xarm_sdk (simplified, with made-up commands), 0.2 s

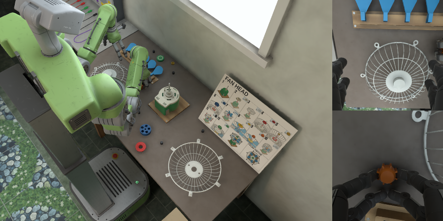R 448 126 16, 1 -1 -100, -24 97 -1, 23, tips 19 -20 146, 18 19 146, -18 8 142, -18 -9 142. L 421 323 167, 0 0 -100, 0 -100 0, 126, tips 18 74 147, 18 -74 147, -18 -74 147, -18 74 147. Base. Camera -127 -734 1350, 35 40 -84, 75 -66 0
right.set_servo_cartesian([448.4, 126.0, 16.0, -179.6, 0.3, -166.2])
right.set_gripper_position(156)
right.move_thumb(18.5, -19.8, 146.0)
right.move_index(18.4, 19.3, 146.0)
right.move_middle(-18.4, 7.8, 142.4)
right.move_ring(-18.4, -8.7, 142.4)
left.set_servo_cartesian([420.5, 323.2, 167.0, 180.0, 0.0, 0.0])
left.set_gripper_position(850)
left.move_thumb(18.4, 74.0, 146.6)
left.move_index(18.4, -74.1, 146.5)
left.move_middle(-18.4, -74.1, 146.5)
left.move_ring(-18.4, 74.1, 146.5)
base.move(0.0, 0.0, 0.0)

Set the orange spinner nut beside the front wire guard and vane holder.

right.set_servo_cartesian([448.4, 126.3, 14.0, -179.6, 0.3, -166.2])
right.set_gripper_position(58)
right.move_thumb(18.5, -10.8, 143.1)
right.move_index(18.4, 6.2, 141.8)
right.move_middle(-18.4, 7.3, 142.3)
right.move_ring(-18.4, -8.2, 142.1)
left.set_servo_cartesian([420.3, 323.0, 167.1, 180.0, 0.1, 0.0])
